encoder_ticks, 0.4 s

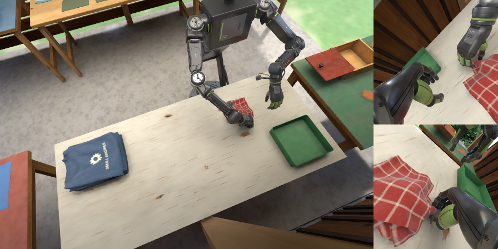R joints 67 21 -80 49 108 -61 -72, 573 -90 18, 0 0 -100, 6 100 0, 25, tips 15 27 124, 21 67 125, 4 67 125, -12 68 121, -28 70 109. L joints 62 28 -67 99 37 -79 53, 546 70 130, 1 0 -100, -98 19 -1, 38, tips 15 -20 125, 21 -73 126, 4 -73 125, -12 -73 122, -27 -76 109. Torso joints 443. Base. Camera 953 -585 1138, -42 12 -90, 36 93 -4
2808,2283,1139,2603,3282,1359,1232,25,15,27,124,21,67,125,4,67,125,-12,68,121,-28,70,109,2753,2370,1284,3175,2470,1154,2646,38,15,-20,125,21,-73,126,4,-73,125,-12,-73,122,-27,-76,109,443,0,0,2048

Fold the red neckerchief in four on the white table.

2808,2283,1139,2603,3282,1358,1232,13,15,33,124,21,60,125,4,59,125,-12,59,122,-28,61,109,2753,2370,1284,3175,2470,1154,2646,39,15,-20,125,21,-73,126,4,-73,125,-12,-74,122,-28,-75,110,443,0,0,2048
